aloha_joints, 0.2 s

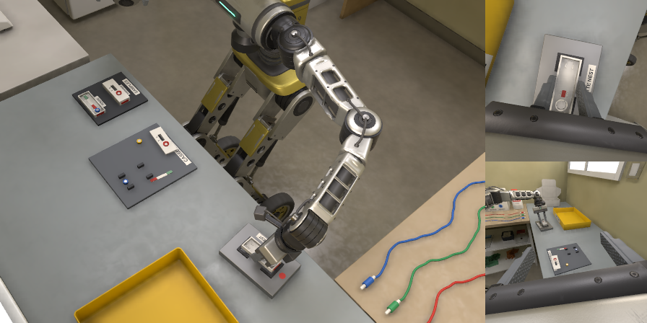R joints 42 40 0 131 -79 73 -22, 365 -111 329, 31 93 -19, 92 -25 28, 110. L joints 70 84 -74 63 -66 87 -103, 391 560 53, 15 -38 -91, -98 -19 -8, 35. Torso joints 320. Base. Camera 830 944 1141, -41 -45 -79, -81 59 8
[1.226, 1.465, -1.284, 1.095, -1.151, 1.510, -1.795, 0.32, 0.726, 0.701, 0.008, 2.283, -1.376, 1.276, -0.383, 1.00, 0.320, 0.000, 0.000, 0.000]

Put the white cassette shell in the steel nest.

[1.219, 1.459, -1.286, 1.087, -1.149, 1.500, -1.796, 0.29, 0.726, 0.701, 0.008, 2.284, -1.376, 1.276, -0.383, 1.00, 0.320, 0.000, 0.000, 0.000]
